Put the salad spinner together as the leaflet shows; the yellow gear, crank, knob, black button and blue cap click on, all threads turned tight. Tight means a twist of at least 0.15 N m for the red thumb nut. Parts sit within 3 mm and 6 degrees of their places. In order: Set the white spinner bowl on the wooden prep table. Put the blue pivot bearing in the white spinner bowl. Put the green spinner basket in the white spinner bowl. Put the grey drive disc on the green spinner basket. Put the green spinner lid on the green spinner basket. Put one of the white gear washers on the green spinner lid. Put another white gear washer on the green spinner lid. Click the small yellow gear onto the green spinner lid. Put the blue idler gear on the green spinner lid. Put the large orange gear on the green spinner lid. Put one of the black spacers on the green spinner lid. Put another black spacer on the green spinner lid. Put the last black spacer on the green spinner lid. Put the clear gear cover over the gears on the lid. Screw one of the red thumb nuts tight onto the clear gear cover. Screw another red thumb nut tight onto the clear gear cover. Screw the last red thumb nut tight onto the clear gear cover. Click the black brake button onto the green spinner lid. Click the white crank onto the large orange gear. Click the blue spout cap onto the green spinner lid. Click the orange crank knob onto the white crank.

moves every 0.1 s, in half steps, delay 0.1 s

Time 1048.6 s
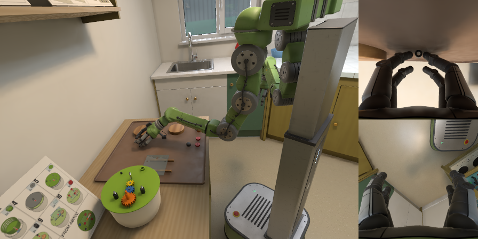C529 R635648564500600500428500430126t518426647i518574647m482574647r482426647e630612492 L425649473417556495506500400017t518515647i518482647m482483647r482517647e544620440

Lt500494500i500505500m500505500r500495500
Lt500497500i500502500m500505500r500495500
Lt500500499i500500499m500505500r500495500
Lm500505500r500495500
Lm500505500r500495500
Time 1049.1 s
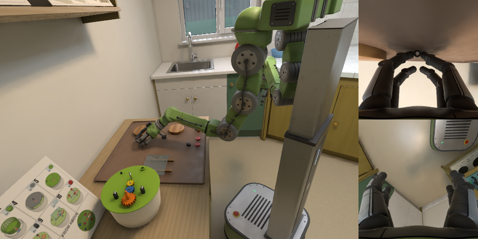C529 R635648564500600500428500430126t518426647i518574647m482574647r482426647e630612492 L425648473417556495506500400012t518511647i518483647m482490647r482510647e544620440

Lm500503500r500497500
Lt500495499i500506499m500504498r500496498
Lt500494498i500507498m500505497r500495497
Li500508498m500506497r500494497
hold
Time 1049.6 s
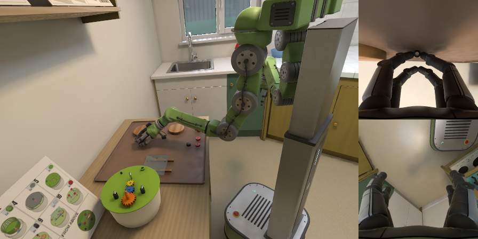C529 R635648564500600500428500430126t518426647i518574647m482574647r482426647e630612492 L425649473417556495506500400010t518510647i518484646m482494646r482506646e544620440

hold
L501496498
L501492498
L501486498497502500500i500506498m500504498r500496498
L500480500491506499500t500497499
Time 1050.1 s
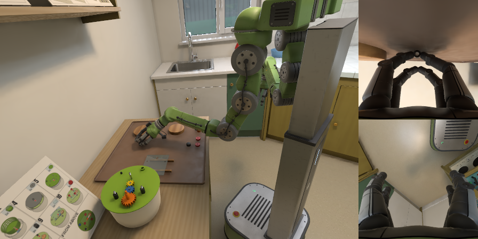C529 R635648564500600500428500430126t518426647i518574647m482574647r482426647e630612492 L425648473418556495506500400010t518510646i518484646m482494646r482506646e544620440

L501476508478518496500
L503472517463530493500
L507474527445544490500
L510474537429556489500
L514480545419568486500
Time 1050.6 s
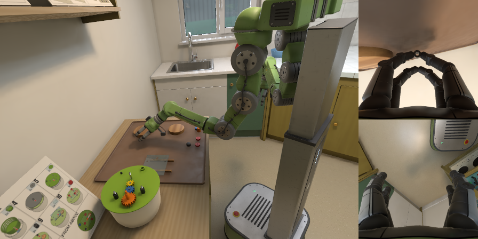C529 R635648564500600500428500430126t518426647i518574647m482574647r482426647e630612492 L425642477420560497479468407010t518510647i518484646m482494646r482506646e542618441

L518484550414576485500
L522490555413582487500t500495498i500506498m500505498r500495498
L526494556413584487500i500507498
L529498555417586489500
L530502554418588490500
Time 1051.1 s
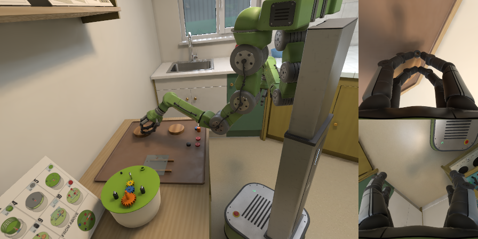C529 R635648564500600500428500430126t518426647i518574647m482574647r482426647e630612492 L431640492428569501431429485010t518510647i518484646m482494646r482506646e538615447

L531506547421590490500
L529506538423594491500
L526508529426596493500
L520510520430596494500
L515512511435592495500
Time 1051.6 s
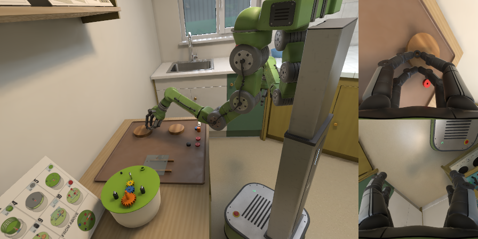C529 R635648564500600500428500430126t518426647i518574647m482574647r482426647e630612492 L438642502437577506457459580010t518510647i518484646m482494646r482506646e536611451

L510512503441584497500
L506512499454570499500
L502512497467554498500
L501514496482530497500
L502512497493512500500
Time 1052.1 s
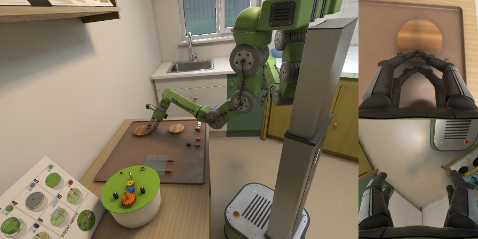C529 R635648564500600500428500430126t518426647i518574647m482574647r482426647e630612492 L440646503444583509515499599010t518510647i518484646m482494646r482506646e535609451

L501510498i500506498m500504498r500496498
L501508498t500496499m500504499r500496499
L501506498
hold
Li500505498
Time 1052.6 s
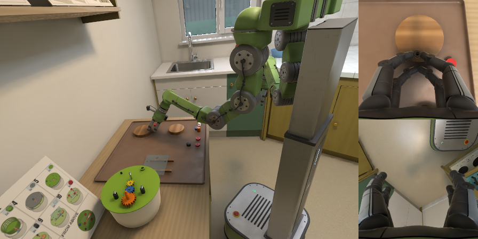C529 R635648564500600500428500430126t518426647i518574647m482574647r482426647e630612492 L440648503445583509517500598010t518511647i518484646m482494646r482506646e535610451

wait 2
Lt500498499i500503499m500502499r500498499
Lt500501500i500501500m500501500r500499500
Li500499500m500499500r500501500
Lt500502500i500498500m500498500r500502500
Lt500502500i500497500m500497500r500503500
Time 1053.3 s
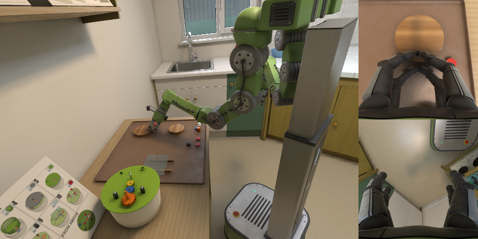C529 R635648564500600500428500430126t518426647i518574647m482574647r482426647e630612492 L440648503445583509517500598013t518512647i518483646m482493647r482507647e535610451

Lt500503500i500497500m500497500r500503500
Lt500508500i500492500m500489500r500511500
Lm500489500r500511500
Lt500505499i500496500m500491500r500509500
Li500500501
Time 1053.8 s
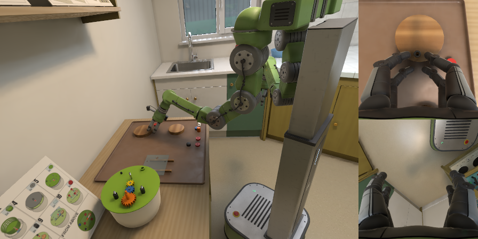C529 R635648564500600500428500430126t518426647i518574647m482574647r482426647e630612492 L440648503445583509517500598028t518520647i518476646m482482647r482518647e535610451

Li500503500m500498500
Li500504500
L500498500501500496500
L500496500500500490500
L498492499497500483500
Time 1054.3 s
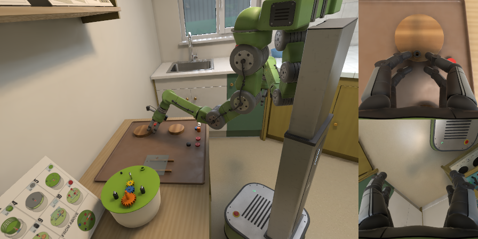C529 R635648564500600500428500430126t518426647i518574647m482574647r482426647e630612492 L440648503446584510517500598026t518521646i518479647m482479647r482521647e534609451

L498492496494500474500
L497488498495500466500
L497486498492500463500
L497488498492500460500
L496490499492500460500
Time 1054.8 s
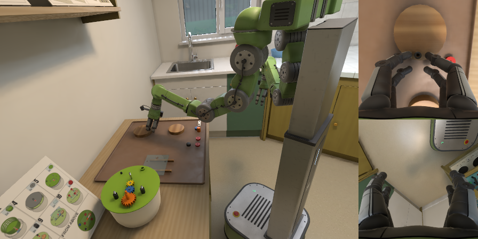C529 R635648564500600500428500430126t518426647i518574647m482574647r482426647e630612492 L440647503470595505517500598026t518521646i518479647m482479647r482521647e523602456

L496492499494500464500
L497492500495500469500
L498494499496500478500
L500496497497500483500
hold
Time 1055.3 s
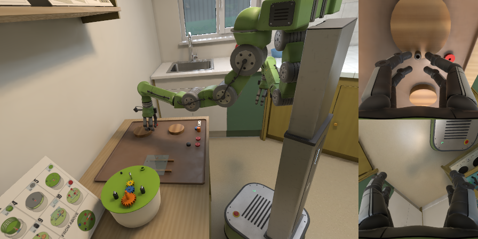C529 R634648564500600500428500430126t518426647i518574647m482574647r482426647e630612492 L439646503497600500517500598026t518521646i518479647m482479647r482521647e508588463

L501496498500500497500
hold
hold
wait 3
L503500500
L504500498501500498500t500498500i500503500m500503500r500497500
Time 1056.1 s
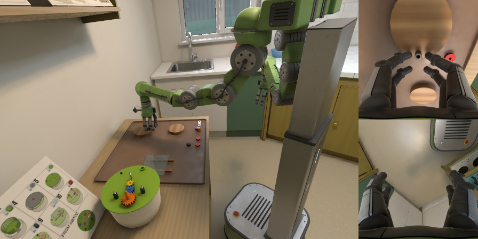C529 R635648564500600500428500430126t518426647i518574647m482574647r482426647e630612492 L439645503500600500517500598026t518521646i518479647m482479647r482521647e506586463

Lt500495500i500505500m500505500r500495500
Li500505500m500505500r500495500
Lt500495500i500505500m500505500r500495500
Lt500495500i500505500m500505500r500495500
Lt500495500i500505500m500505500r500495500
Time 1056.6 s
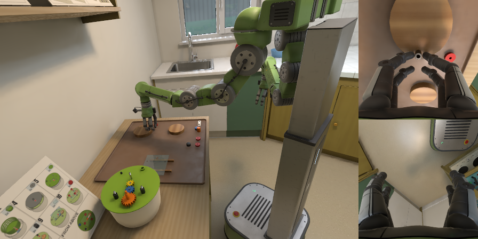C529 R635648564500600500428500430126t518426647i518574647m482574647r482426647e630612492 L439646503501600500517500598014t518515646i518485647m482485647r482515647e506586463

Lt500498500i500502500m500505500r500495500
Lt500501500i500500499m500505500r500495500
Lm500505500r500495500
Lm500505500r500495500
Lt500496499i500505499m500503499r500497499
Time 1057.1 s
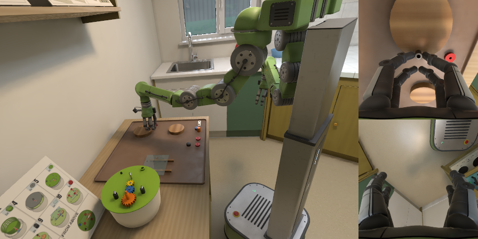C529 R635648564500600500428500430126t518426647i518574647m482574647r482426647e630612492 L439646503501600500517500598013t518515647i518486646m482492647r482508647e506586463

Lt500492497i500510497m500507496r500493496
Lt500491497i500512496m500509495r500491495
hold
hold
L503488500
L501476496499498502500
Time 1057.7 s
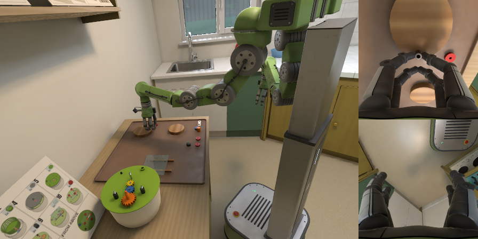C529 R635648564500600500428500430126t518426647i518574647m482574647r482426647e630612492 L439646503501600500517500598009t518512647i518487646m482494646r482506646e506586463

L501464478499494502500
L502458457500486500500
L501456437500472500500
L500456421500458500500
L499458408498448499500
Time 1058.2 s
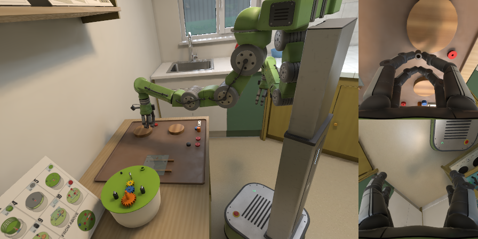C529 R635648564500600500428500430126t518426647i518574647m482574647r482426647e630612492 L439637495500600500507500600009t518512647i518487646m482494646r482506646e507586459

L500460401500444497500
L499462398500444497500
L499464398498444499500
L499466398498444499500
Re500502500 L500468397498444499500e509474457
